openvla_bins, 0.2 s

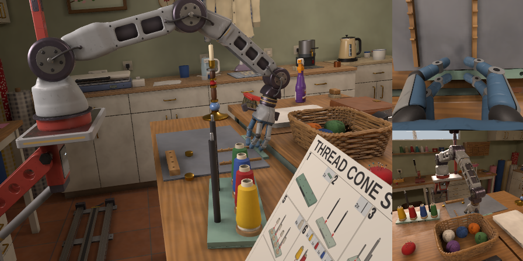R 214 51 1326, -26 94 21, -15 -25 96, 25, tips 18 -21 146, 18 19 146, -18 20 146, -18 -20 146. Base. Camera 458, -8 -96 -27

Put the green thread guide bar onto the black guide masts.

128 131 129 128 128 128 46 128 127 129 128 130 129 128 130 129 128 126 129 128 128 128
